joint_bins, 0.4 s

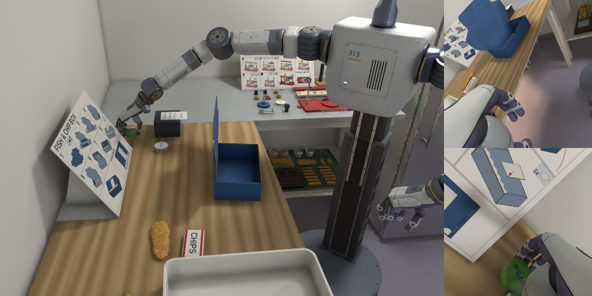R joints 77 74 -119 47 86 -26 36, 453 -805 46, -10 -10 -99, 68 -74 0, 45, tips 15 15 124, 21 74 125, 4 75 125, -12 69 122, -28 71 109. L joints 70 65 -82 101 114 -64 -65, 475 249 143, 0 0 -100, 2 100 0, 34, tips 15 -22 124, 23 -72 125, 6 -71 125, -10 -40 66, -22 -39 59. Torso joints 785. Base. Camera 1336 310 797, -69 -50 -51, -59 80 1

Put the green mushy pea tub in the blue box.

147 144 130 158 104 121 127 80 128 128 128 128 128 128 128 128 128 128 128 128 128 128 128 128 129 128 129 128 128 128 92 128 128 128 128 128 128 128 128 128 128 128 128 128 128 128 128 128 128 128
